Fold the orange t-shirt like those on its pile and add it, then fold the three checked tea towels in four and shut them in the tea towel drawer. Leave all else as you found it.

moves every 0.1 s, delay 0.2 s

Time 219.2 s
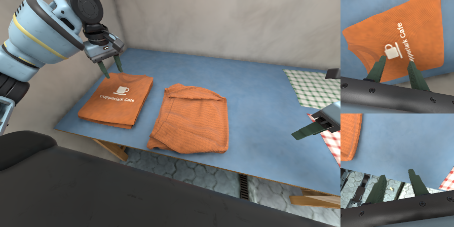C554 R596574285501600500596499527049e637524220 L441572353494600506430500429048e390546304 E514554

hold
hold
hold
R488502501500502500500 L507502501501503500500e503496502
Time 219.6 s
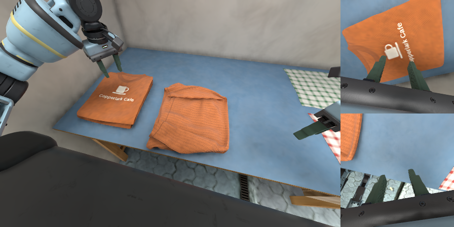C554 R596573284501600500596499527049e637523220 L441570353494600506430500429048e390545304 E514554

R475502502500504500500 L514503502502506501500e504491503
R463502504499506500500 L521503503503509502500e509491506
R455503505499507501497 L525505504504511502497e511491507
R451504505500507501500 L528506505504512502500e513488508
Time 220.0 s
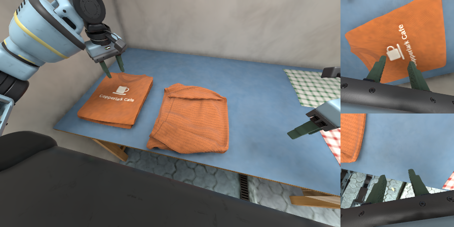C554 R591574285501600500597499524049e636522223 L444572354493599508427500432048e391544305 E514554

R450506505500507501500 L527507504504512502500e514491508
R451506505500508501500 L527507503504513502500e515496508
R452506506500508500500 L527509503504513502500
R452508505500508500500 L527510504504512502500
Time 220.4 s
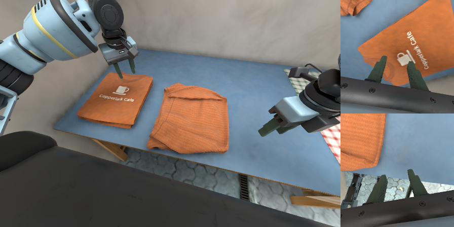C554 R571575287501600500599500513046e629517238 L455574355492599515416501445045e396540308 E514554

R452509506500508501496 L527510504505512502496
R453509506500508501500 L526510503505513502500
R453509506500508501500e465496533 L526511502504513502495
R453510506500508501500e463497531 L526511502504512502500
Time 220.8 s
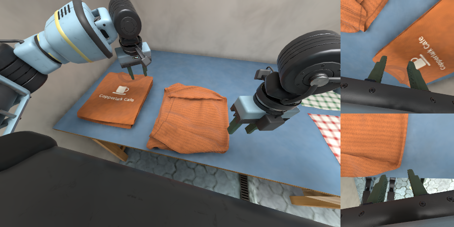C554 R551578290501600500600499501042e617514254 L466577357492597522408501462045e404541312 E514554

R453510506500507501500e460498529 L526512503504512501500
R454511506498506501500 L526513503504513501500
R455512505497505501497 L525513502504513500500
R455514505496504501500 L525515502505513500500
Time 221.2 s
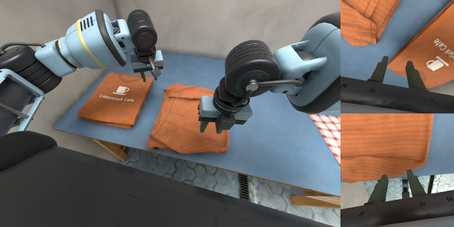C554 R530583293500600499599500490042e601513268 L478583358494595529402500480040e411543314 E514554

R454516505496504501500 L526517502505513499500
R455518506496504501500 L526518501504513499500
R456519506496504501500 L525519501504513500500
R456521506496504501500 L524520501504513500500
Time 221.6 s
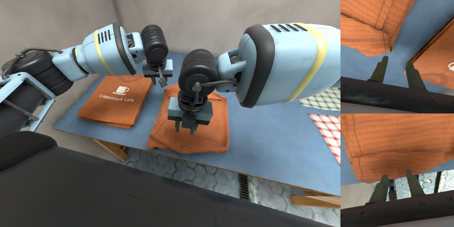C554 R511588295499600494599500483039e583517279 L489589359500593536400501499040e416546315 E514554

R457521506497504501500 L524520501504513499500
R466517504497503501500 L518517501504510499500
R477512503498502501500 L513511500503507500500
R489506502 L507505500
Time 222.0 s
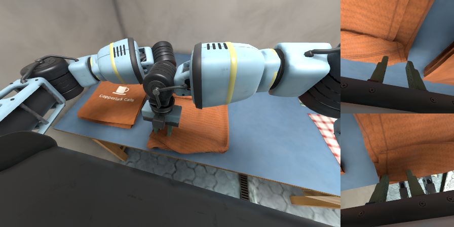C554 R492597298497599488597500477039e565525285 L499597359508591541402501519040e421550316 E514554

hold
hold
hold
hold
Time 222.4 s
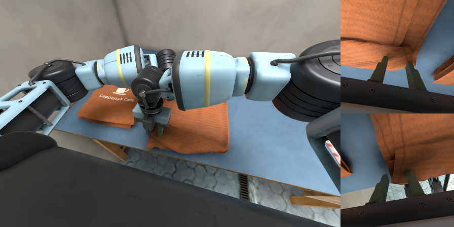C554 R486600299497599486597500475039e559529285 L503600359511590542403500525040e423552316 E514554

hold
R501500500
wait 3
R501501499 L500502500
R502503498 L501504500
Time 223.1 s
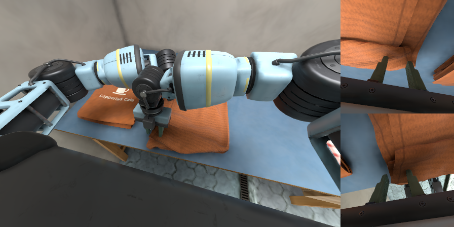C554 R486600299496599486597500475039e559529285 L503600359511590542403500525040e423552316 E514554

R504506498500501500500 L501506501500501500500
R504508497 L501507501
R504508497 L501508501
R504508497 L501507500
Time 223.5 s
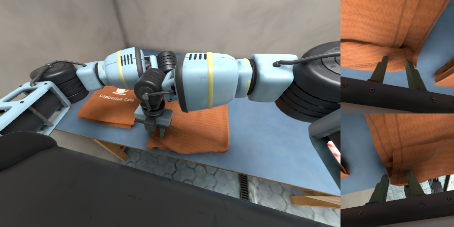C554 R487602298496599486597500474039e560529285 L503602360511590542403500525040e423553316 E514554

R504506497 L501506500
R503505498 L501504500500500500497
L501502500500500500508
L500501500
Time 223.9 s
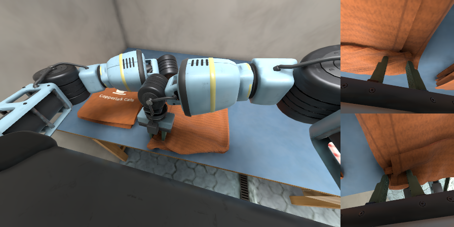C554 R489605297496599486597500474039e562530285 L503605360511590542403500525038e424554315 E514554

hold
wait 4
R500501499 L500501501
R500502499 L500502501
L501503501
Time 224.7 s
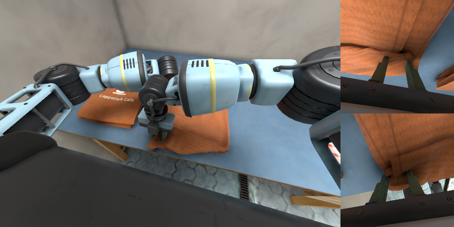C554 R489605297496599486597500474039e562531285 L503605360511590542403500525038e424555315 E514554

R500502500 L501503501
L500502501
R500502500 L500502502
R500502500 L500502502
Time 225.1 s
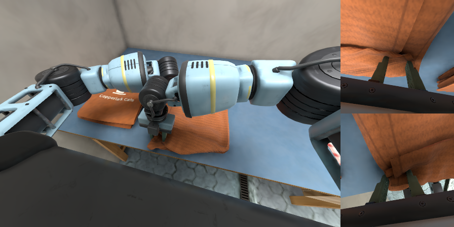C554 R489606297496599486597500474039e562531285 L504607360511590542403500525038e424555315 E514554

L500503501
R500501500 L500502501
R500502500500500500493 L500501501500500500495
L500501501
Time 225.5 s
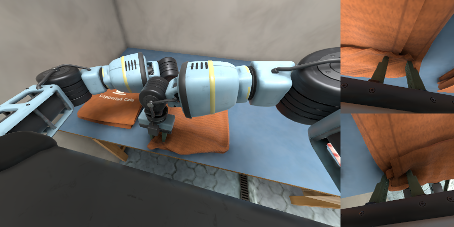C554 R489606297496599486597500474039e562531286 L504608361511590542403500525038e424556315 E514554

R501502499500500500495 L501502500500500500490
L501502500
R501502500500500500495 L502501500500500500493
R501502500 L502502500
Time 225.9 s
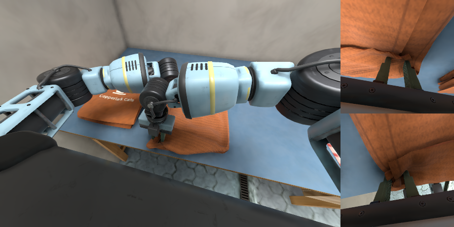C554 R489607297496599486597500474027e562532286 L504608361511590542403500525028e425556315 E514554

R501502500500500500493 L501502501500500500496
R501502499 L501502501
R502502499500500500495 L501502500500500500493
L502502500
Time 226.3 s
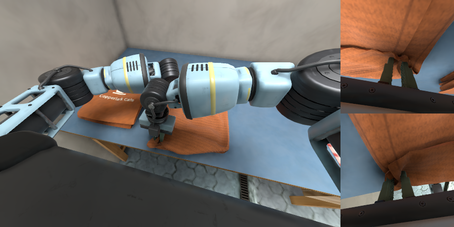C554 R490608297497599487597500474016e562532286 L505608361511590542403500525017e425556315 E514554

R502502500500500500495 L502502500500500500497
hold
R502503500 L501503501
L502503501
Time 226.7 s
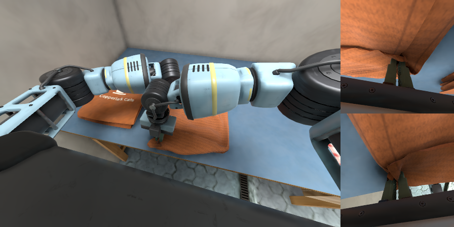C554 R490608296496599487597500475006e563532286 L505608361511590543403500525006e426556315 E514554

R502502499 L502503500
hold
R501503500
hold
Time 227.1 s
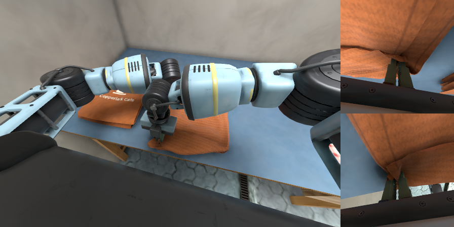C554 R491608296496599487597500475006e564532286 L506609361511590543403500525006e426556315 E514554

hold
hold
R501503500
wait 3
R502497500 L502497500
R503491500 L503490500
R504483501 L505482500500500500495
R504477501499500500490 L505476499
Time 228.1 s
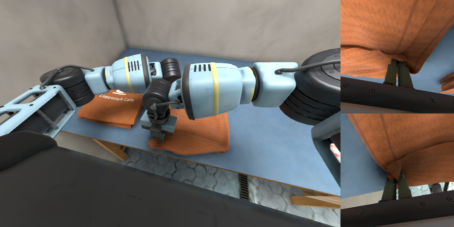C554 R491607296496599487597500475006e564531285 L506607361511590542403500525006e426556315 E514554

R504475500 L505474498
R504475499 L505474499
R505475499 L507474499
R506475499 L507474499
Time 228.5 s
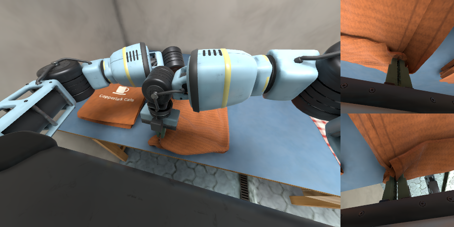C554 R493597296496599486597500474005e566527285 L508597361511590543403500525004e428552316 E514554

R506475498 L508475499
R507475498 L508475499
R508475498 L509475498
R509475498 L510475498
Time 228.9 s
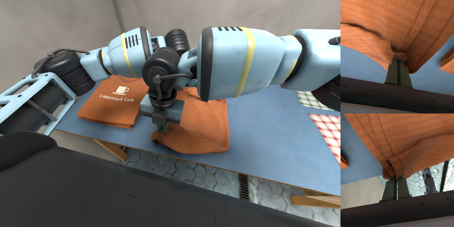C554 R495587295496599486597500474005e569521283 L511587360511590542403500525004e431547317 E514554

R510475498 L510476499
R510475498 L511476499
R511476498 L512476498
R511477497 L512476499
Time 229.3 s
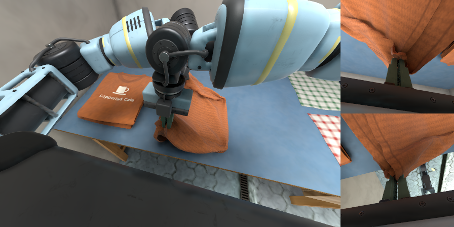C554 R499576295496599486597500474005e573516281 L515576360511590542403500526004e435541318 E514554

R510481497 L510481499e511485499
R507487498 L507487499
R503494500 L503494500
R501498500
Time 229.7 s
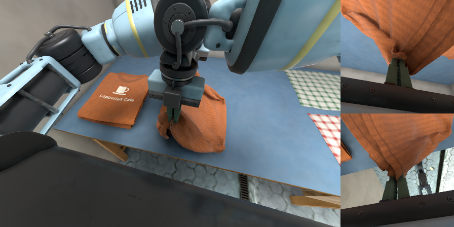C554 R503567293496599486597500474005e578511278 L520567359511590542403500526004e441535317 E514554

R500500500
hold
hold
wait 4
R496506501 L498503500
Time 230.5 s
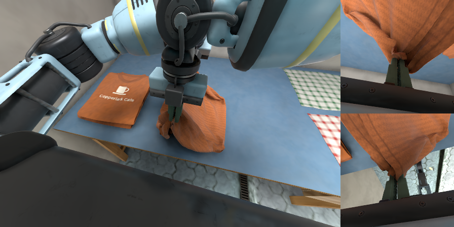C554 R504566293496599486597500474005e579510278 L520566359511590542403500526004e442534317 E514554

R491514502 L496507500
R487522503 L494511500
R485526503 L493513501
R486528503 L493514501499500500500
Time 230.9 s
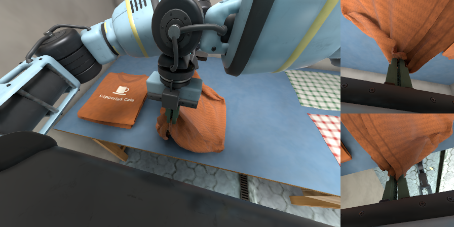C554 R501570294496599486597500474005e577512279 L519568359511590542403500526004e441535317 E514554

R488529503e486511506 L494515500
R490530502501499500500 L494515500
R491530502 L495516500
R492530502 L496517501
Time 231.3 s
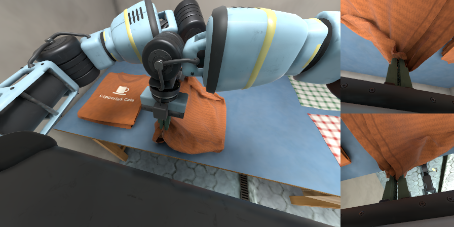C554 R496582295497599486597500475005e571517282 L517574359511590542403500526004e438539318 E514554

R495530502 L496517501500500501500
R496531501 L496517501
R497531500 L497517501
R498524500 L498513501
